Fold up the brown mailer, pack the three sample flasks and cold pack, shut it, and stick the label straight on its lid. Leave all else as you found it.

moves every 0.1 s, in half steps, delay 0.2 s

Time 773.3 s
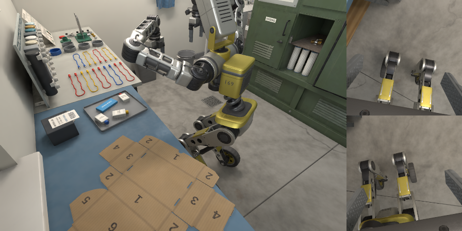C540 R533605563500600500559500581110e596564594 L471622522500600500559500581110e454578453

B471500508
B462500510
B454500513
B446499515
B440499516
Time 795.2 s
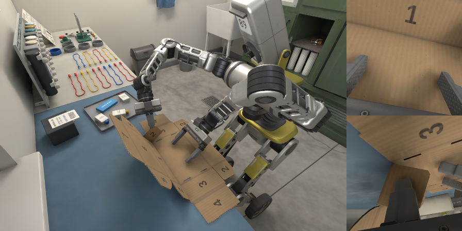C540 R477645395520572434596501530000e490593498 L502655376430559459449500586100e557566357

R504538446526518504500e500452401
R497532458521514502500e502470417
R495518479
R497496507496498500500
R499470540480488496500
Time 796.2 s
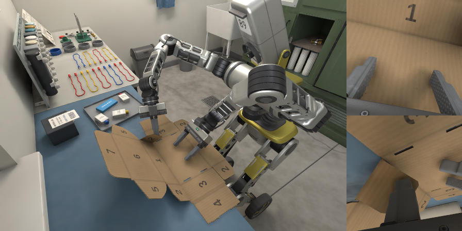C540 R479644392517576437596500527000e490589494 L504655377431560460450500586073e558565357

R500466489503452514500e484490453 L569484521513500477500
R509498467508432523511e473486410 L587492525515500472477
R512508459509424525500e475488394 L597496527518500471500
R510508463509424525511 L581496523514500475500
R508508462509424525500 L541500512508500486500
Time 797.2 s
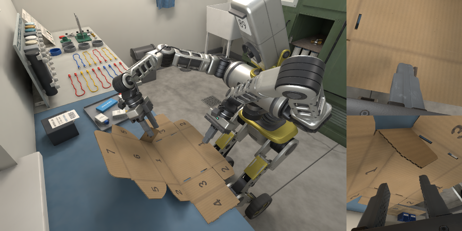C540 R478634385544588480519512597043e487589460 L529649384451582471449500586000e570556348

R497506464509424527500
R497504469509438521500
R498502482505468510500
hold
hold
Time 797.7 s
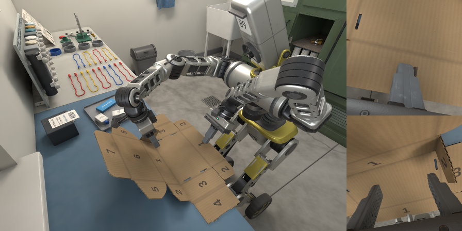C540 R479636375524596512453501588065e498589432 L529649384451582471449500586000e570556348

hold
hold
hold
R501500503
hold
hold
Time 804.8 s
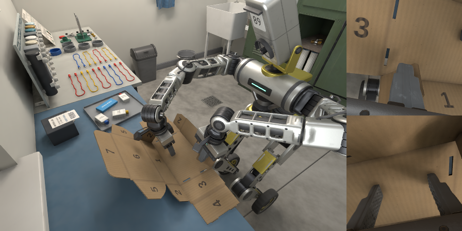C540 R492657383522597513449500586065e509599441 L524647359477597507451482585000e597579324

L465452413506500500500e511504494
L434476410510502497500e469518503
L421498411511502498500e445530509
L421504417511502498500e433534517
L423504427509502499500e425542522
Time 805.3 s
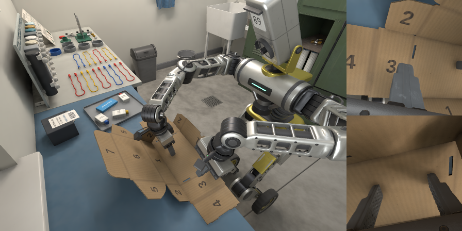C540 R492657383522597513449500586065e509599441 L516637336470595511453475585000e605581320

L432510443506500500500e428542525
L438516454503500499500
L442518462
L454534480500500500500
L472552500
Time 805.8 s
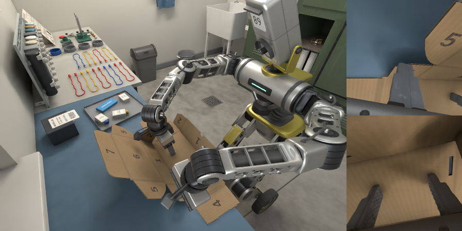C540 R492657383522597513449500586065e509599441 L498638320471594518454470584000e586591326

L482560514
L488558521
L503530520499500502500
L519496516497498503500
L533478515494496510500
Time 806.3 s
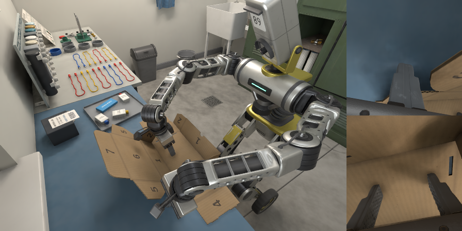C540 R492657383522597513449500586065e509599441 L493651322471594518454470584000e578598331

L540478513491496518500
L547484523488498519500
L547490538490498515500
L541496555496500511500
L525502568503502503500e523480496
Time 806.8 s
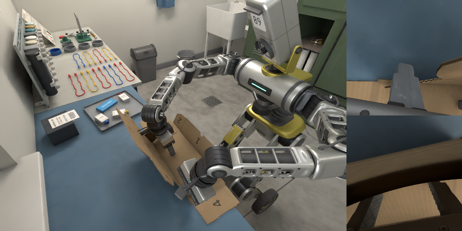C540 R492657383522597513449500586065e509599441 L503645327457590509456471585000e596592320

L508506572507502494500
L489510571508502490500
L472516566508504490500
L459524555507502488500
L451534543505502487500
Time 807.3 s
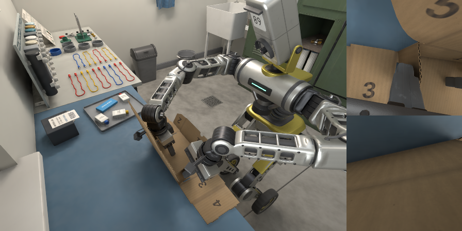C540 R492657383522597513449500586065e509599441 L506645344457590512456468584000e600587319

L450540530504502491500
L460534519502502494500
L479518509501500496500
L504496495499500502500
L533468476497500507500
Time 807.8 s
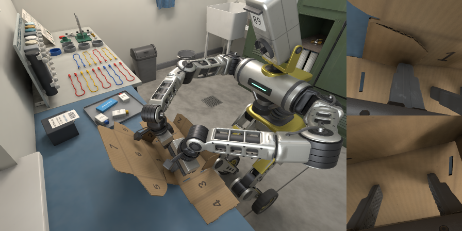C540 R492657383522597513449500586065e509599441 L496653354466593516455469584000e584591327

R501506503501498498486 L546450458497498512500e570468463
R504464506501500498500 L543448444497498512500e573472466
R507416509501500498478 L535442443496498509500
R509378510 L528426457
R511392517497500503487 L515434482498500495522
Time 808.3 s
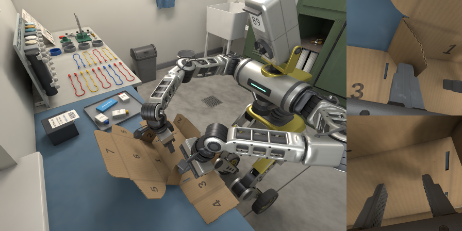C540 R492651383522597514449500586038e509598442 L505642344458590513457468584000e596587321

R511434532491502512500e485442567 L503468514499502476500
R514468546487502516500 L494496538500502461500
R516478552487500516491 L493502546500502457523
R519482557486500520500 L494504547500504455500
R522488564482500523500 L494504549500504451500
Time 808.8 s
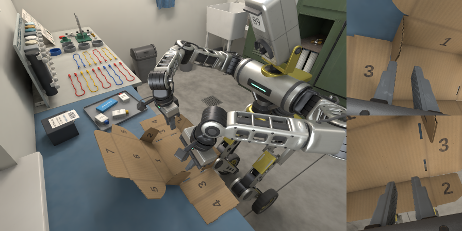C540 R495631392513599506450501586013e507582455 L507632346475596513452477585036e594581325

R522494571482500525494 L493504551499504448519
R524494580480500529500 L490522552500502457500
R531492592476500534500e520492637 L487556549500500472500
R541504593477500532495e527504633 L487582538500500485500
R552534587485500522500e524522608 L492598516498500493500
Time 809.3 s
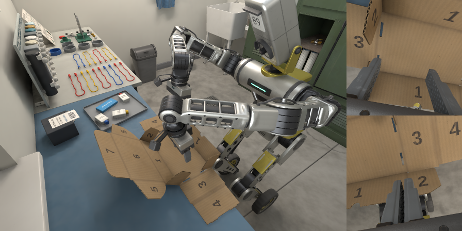C540 R501628411488599488450504586004e505576486 L505635359517598514449497586064e569585347

R550568569493500512500e512536573 L497596503
R536598544e497542535 L499576497
R512606518e485540505 L499550497
R483594493e479536483 L498524499
R471570482e480526479
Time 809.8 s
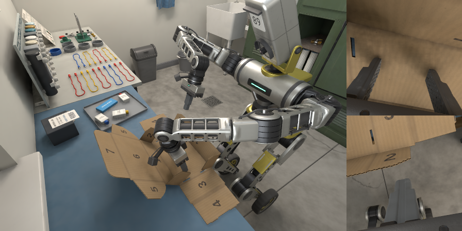C540 R512643429473594477449506586000e509582511 L504656363522597513449500586064e563597352

R481534488
R493508495
hold
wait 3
R494502498
hold
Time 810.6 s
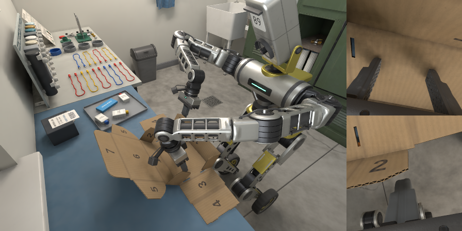C540 R508655427474594478449506586000e506588508 L504657363522597513449500586064e563598352

hold
hold
R483502489 L497524497
R466500478499500497500 L493524495
R452486470496498494500 L491524494
R445472465492498493500 L490524494
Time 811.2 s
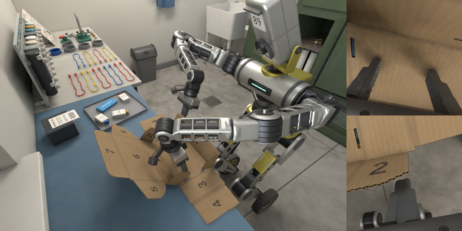C540 R506655426474594478449506586000e506588507 L504657363522597513449500586064e563598352

R452468453491498490500
R466470439492498488500
R485476428495498485500e487486445
R501486425500498483500e486484430 L499524497
R519502430511496478500
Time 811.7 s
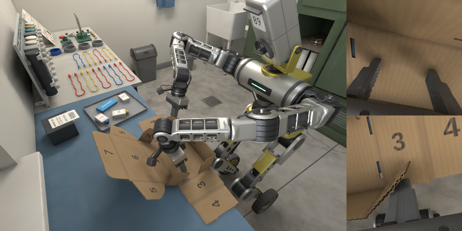C540 R495649415482594472448515584000e504588502 L502656363522597513449500586064e562599353

R535516438518496475500
R549526452518498481500
R549530468513500490500
R530522484506500496500
R503506497
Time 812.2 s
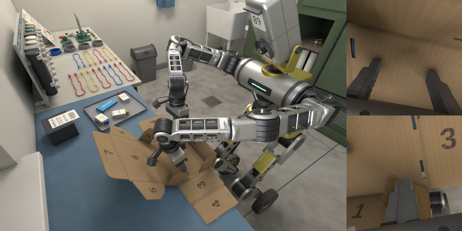C540 R502649398500598482449516585000e501586480 L502657363522597513449500586064e562598353

R471488512494500504500
R449474527488502508500 L501524498
R445470543482502514500e506494578
R453466548479502520522e513492589
R467438534486504529500e518476563
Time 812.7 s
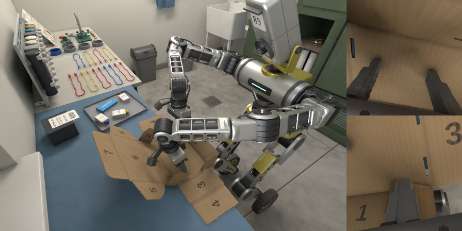C540 R501649399499598480450516585000e501586482 L502657363522597513449500586064e562598353

R478418513493506540534e524454527
R486444492496508559500e520448493
R491492484497510568500
R495542485495506545500
R497576492
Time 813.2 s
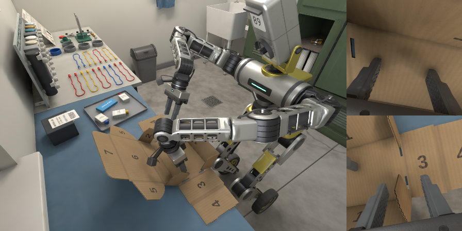C540 R493633406465588469448509585047e506578494 L502657363522597513449500586064e562598353

R496588499
R495578496
R481548488
R463516479500500500497
R454504474e500498485
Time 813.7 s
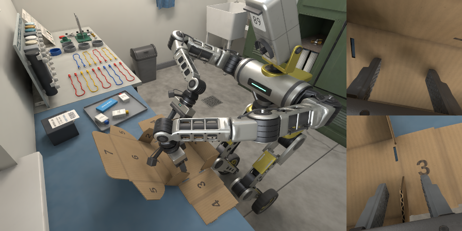C540 R492650404447579468449500586047e502583487 L502657363522597513449500586064e562598353

R455504472500500500497e500498478
R457508472e498506478
R461510474 L501518498501502498494
R476506484 L501488496
R491504494 L504452495501502498489
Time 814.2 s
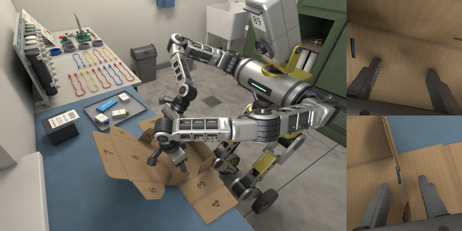C540 R482652398447579468449500586041e502585482 L502657363522597513449500586064e562598353

L505408493
R500500500 L507394488499500504495
L507410466493500512500e528438479
L508434441488500521500
L509470422484500530500
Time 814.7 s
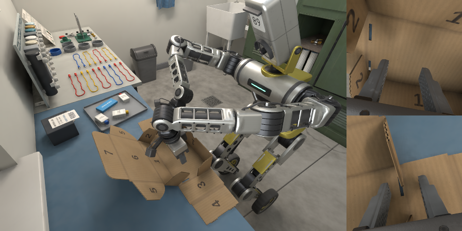C540 R479653396447579468449501586041e501586481 L503641361522597513450500586044e564591353

L509500417480500535500
L506508446487500523500
hold
hold
L500500500500500500500
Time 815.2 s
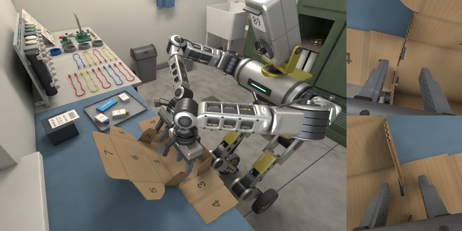C540 R479653396447579468449500586041e501586481 L506633343498600499450500586044e579580338

hold
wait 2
R500502500
R502502501
hold
hold
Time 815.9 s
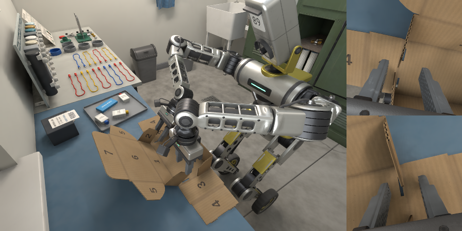C540 R479653396447579468449500586041e501586481 L506633343497600498450500586044e579580338

hold
L494518498506498490500
L487536495512498481500
L485544494513498477500
L489542496513498477500
L496552500508500484500
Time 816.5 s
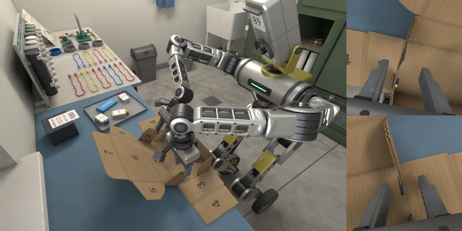C540 R479653396447579468449501586041e501585481 L504637343505600503449500586044e574584341

L503560503504500491460
L504542500501500498460
L503516499500500500470
hold
hold
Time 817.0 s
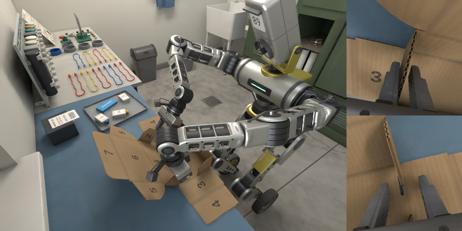C540 R479653396447579469449501586041e501585481 L504649342517598510448500586003e566595347

hold
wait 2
L499502502499500502500
L501504503494500510500
L503506503488500521500
L507508503485500526500e553456448
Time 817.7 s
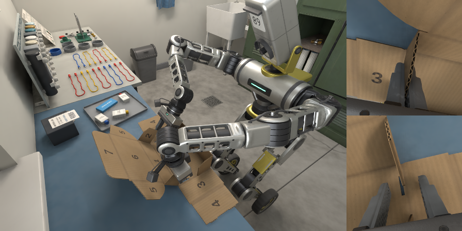C540 R479653396447579469449501586041e501585481 L504649343517598509448501586002e566595346

L509510504484500530500
L509512504480498535500
L509514504477498538500
L509514504477500538500
R499506497 L509516504477500538500
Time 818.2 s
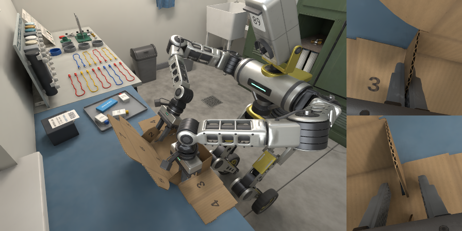C540 R479653396447579468449501586041e501585481 L505651344490599493448500585002e581584333

R498506493502498501460 L509516504480500535500
R498506493 L506510502488502521500e514498491
L502506501
L499504502500500500500
hold
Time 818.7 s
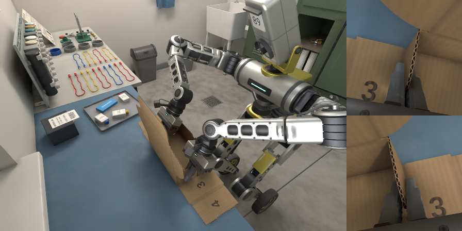C540 R479653395448579469448500586003e501586480 L508654345458587475448500586002e590578329

hold
L499504502500500500522
L499502502
L498492499500500500509
L507450498499502502500
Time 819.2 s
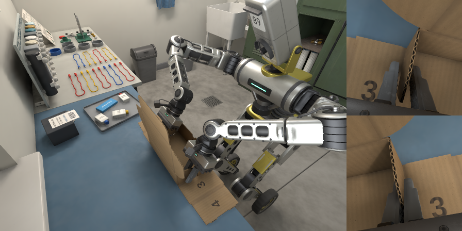C540 R479653395448579469448500586003e501586480 L508654345459588475448500585024e590578329

L519408497500502504488
R500506500 L543400484502508511500
R500510500 L566422470503516520495
R500514500 L587468465502522527500
R500518500 L595510471504524529500e654556447
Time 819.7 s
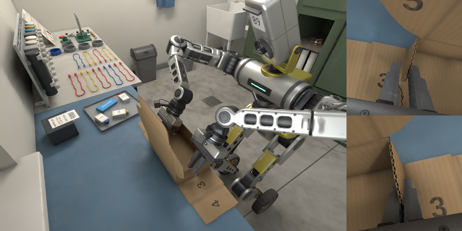C540 R479653395448579469448500586003e501585480 L514636343452585478452496588007e600573326

R500522500 L597534478504522527500
R500526500 L593540481505522526493
L586548484505520526500
L578560488504518523500
L561574492502512516500
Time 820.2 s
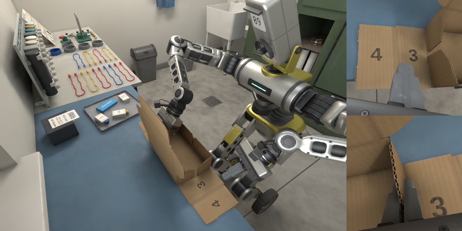C540 R479653395447579469449500586003e501586480 L540640336428569493475483595000e642590314

L537586497
L516568502
L504532501501500498500e501496498
Le499494497
L498502499
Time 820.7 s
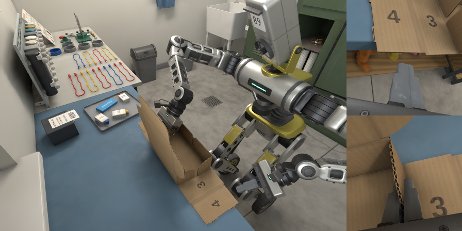C540 R479654395447579469449500586003e501586480 L552658336421561500484480597000e664612319

hold
hold
L490516498
L477540499
L462542498e438476471
Re497514497 L450522496e435484474
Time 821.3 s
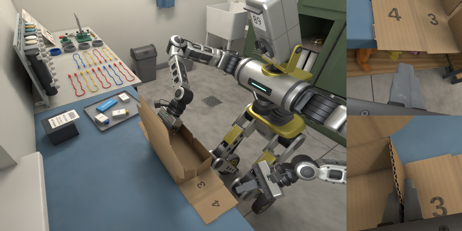C540 R479654395447579469449500586003e501586479 L552659336421562500484480597000e663610319

L455486495e457490483
L473450498502500501510e491492496
L482432502502500501507e502492501
L477428508506498502514
R500526500 L469428514511494504500
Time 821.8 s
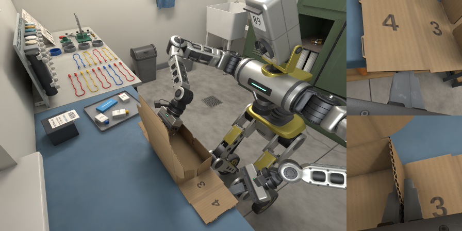C540 R479654395447579469449500586003e501586479 L542660335421562500484479596006e651606314

L464430520515490506520
L462432520516484504500
L460434519516482498512
R500526500502496501500 L456440515516482493500
L452448513517482489513e433446502
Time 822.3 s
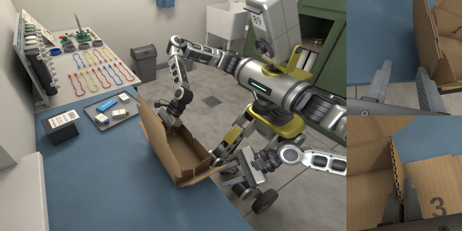C540 R479654395447579468450501586003e501586480 L535641339419559500477469592035e645601312

L444468517521484491500
L434490521523486496509
L427514521524488499500
L427524517520490499495
L432536514513492499500
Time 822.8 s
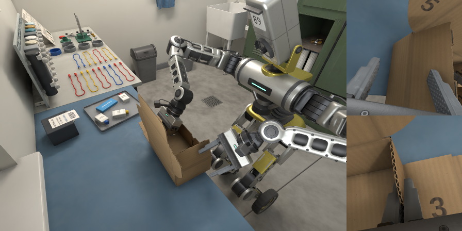C540 R479654395447579469449500586003e501586480 L521630344424565499461456581068e627590312

L437546518506496500491
L457552516492498493500
L483552511474500479490
L499550508462504470500e438470532
L500546511459508469493e436466537
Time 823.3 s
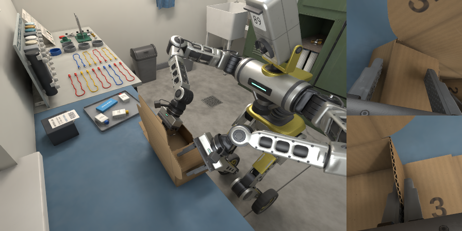C540 R479654395447579469449500586003e501586479 L505638348425566499455450574060e609591315

L502540505458514471500
L505538504461522474493
L508538501462528477500
L506536500462532477490
L505528498475522482500
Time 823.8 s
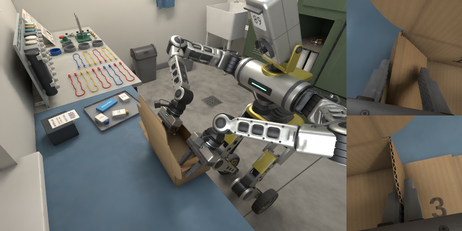C540 R479654395447579469450500586003e501586479 L506646348442578475455495589040e595583323

L502518501495506491490
L501514498506494500490
L500512496512486503490
L500512494515478506490
L501512492516474508490
